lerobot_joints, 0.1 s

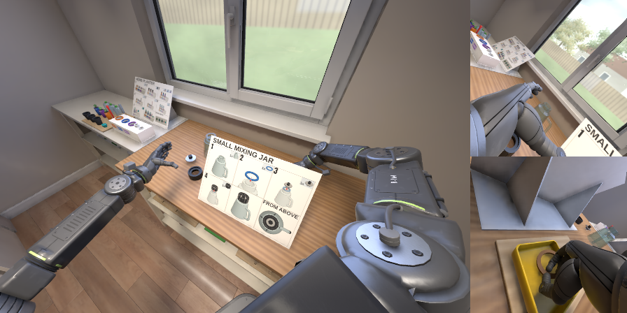R joints 58 75 -95 57 148 -60 -109, 412 -526 820, 0 0 -100, 46 89 0, 0, tips 15 29 91, 16 45 91, 6 37 57, -9 35 50, -18 34 46. L joints 57 25 -69 78 141 -9 7, 619 -65 1041, -6 -100 -7, -100 6 0, 81, tips 13 31 89, 18 -110 90, 4 -111 91, -10 -111 88, -25 -104 72. Torso joints 756. Base. Head -29 43. Camera 126 -43 1432, 64 -36 -68, -49 -87 0
{"right_j1.pos": 57.8, "right_j2.pos": 74.8, "right_j3.pos": -95.0, "right_j4.pos": 56.6, "right_j5.pos": 148.3, "right_j6.pos": -60.4, "right_j7.pos": -109.2, "right_grip.pos": 0, "right_thumb_x.pos": 14.7, "right_thumb_y.pos": 29.3, "right_thumb_z.pos": 90.5, "right_index_x.pos": 15.8, "right_index_y.pos": 45.5, "right_index_z.pos": 91.5, "right_middle_x.pos": 5.7, "right_middle_y.pos": 37.1, "right_middle_z.pos": 56.7, "right_ring_x.pos": -8.7, "right_ring_y.pos": 34.7, "right_ring_z.pos": 50.2, "right_little_x.pos": -18.4, "right_little_y.pos": 34.3, "right_little_z.pos": 45.8, "left_j1.pos": 56.7, "left_j2.pos": 25.4, "left_j3.pos": -69.4, "left_j4.pos": 78.3, "left_j5.pos": 140.5, "left_j6.pos": -8.7, "left_j7.pos": 6.6, "left_grip.pos": 100, "left_thumb_x.pos": 12.6, "left_thumb_y.pos": 30.8, "left_thumb_z.pos": 89.0, "left_index_x.pos": 18.0, "left_index_y.pos": -109.7, "left_index_z.pos": 89.8, "left_middle_x.pos": 3.9, "left_middle_y.pos": -110.7, "left_middle_z.pos": 90.5, "left_ring_x.pos": -10.4, "left_ring_y.pos": -110.7, "left_ring_z.pos": 87.5, "left_little_x.pos": -25.5, "left_little_y.pos": -103.6, "left_little_z.pos": 71.8, "t1.pos": 756.2, "forward.pos": 0.0, "left.pos": 0.0, "turn_left.pos": 0.0, "pan.pos": -29.4, "tilt.pos": 42.5}

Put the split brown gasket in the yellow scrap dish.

{"right_j1.pos": 57.1, "right_j2.pos": 74.2, "right_j3.pos": -94.8, "right_j4.pos": 55.8, "right_j5.pos": 148.7, "right_j6.pos": -60.1, "right_j7.pos": -109.9, "right_grip.pos": 1, "right_thumb_x.pos": 15.3, "right_thumb_y.pos": 31.6, "right_thumb_z.pos": 89.5, "right_index_x.pos": 16.2, "right_index_y.pos": 43.4, "right_index_z.pos": 90.4, "right_middle_x.pos": 5.7, "right_middle_y.pos": 37.1, "right_middle_z.pos": 56.8, "right_ring_x.pos": -8.8, "right_ring_y.pos": 34.7, "right_ring_z.pos": 50.1, "right_little_x.pos": -18.1, "right_little_y.pos": 34.3, "right_little_z.pos": 46.0, "left_j1.pos": 56.7, "left_j2.pos": 25.4, "left_j3.pos": -69.4, "left_j4.pos": 78.3, "left_j5.pos": 140.5, "left_j6.pos": -8.7, "left_j7.pos": 6.5, "left_grip.pos": 99, "left_thumb_x.pos": 11.8, "left_thumb_y.pos": 31.4, "left_thumb_z.pos": 89.1, "left_index_x.pos": 18.0, "left_index_y.pos": -109.6, "left_index_z.pos": 90.0, "left_middle_x.pos": 3.9, "left_middle_y.pos": -110.8, "left_middle_z.pos": 90.5, "left_ring_x.pos": -10.3, "left_ring_y.pos": -110.6, "left_ring_z.pos": 87.4, "left_little_x.pos": -26.2, "left_little_y.pos": -105.2, "left_little_z.pos": 69.2, "t1.pos": 756.2, "forward.pos": 0.1, "left.pos": 0.1, "turn_left.pos": 0.0, "pan.pos": -29.2, "tilt.pos": 42.5}
